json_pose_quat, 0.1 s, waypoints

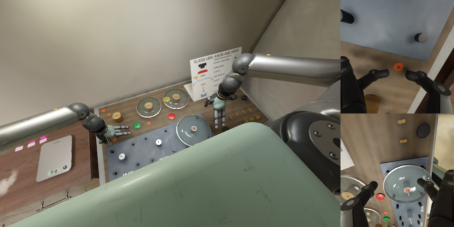R 346 -380 157, 1 9 -100, -100 9 0, 90, tips 0 -54 145, 23 101 130, 0 53 147, -23 103 129. L 464 215 30, 0 1 -100, -16 99 1, 32, tips 0 26 129, 23 -102 130, 0 -24 131, -23 -103 129. Base. Camera 115 -27 733, 47 -20 -86, -38 -92 0
{"right": {"position": [0.346, -0.380, 0.157], "rotation": [0.033, -0.674, 0.737, 0.028], "gripper": 0.090, "thumb": [0.000, -0.054, 0.145], "index": [0.023, 0.101, 0.130], "middle": [0.000, 0.053, 0.147], "ring": [-0.023, 0.103, 0.129]}, "left": {"position": [0.464, 0.215, 0.030], "rotation": [0.001, -0.079, 0.997, 0.003], "gripper": 0.032, "thumb": [0.000, 0.026, 0.129], "index": [0.023, -0.102, 0.130], "middle": [0.000, -0.024, 0.131], "ring": [-0.023, -0.103, 0.129]}, "base": [0.000, 0.000, 0.000]}

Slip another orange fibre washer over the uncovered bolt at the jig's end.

{"right": {"rotation": [0.033, -0.675, 0.737, 0.029], "index": [0.023, 0.103, 0.129], "middle": [0.000, 0.053, 0.146], "ring": [-0.023, 0.103, 0.128]}, "left": {"position": [0.461, 0.217, 0.014], "rotation": [0.003, -0.077, 0.997, 0.003], "thumb": [0.000, 0.025, 0.129], "index": [0.023, -0.103, 0.129], "middle": [0.000, -0.024, 0.130], "ring": [-0.023, -0.102, 0.128]}}
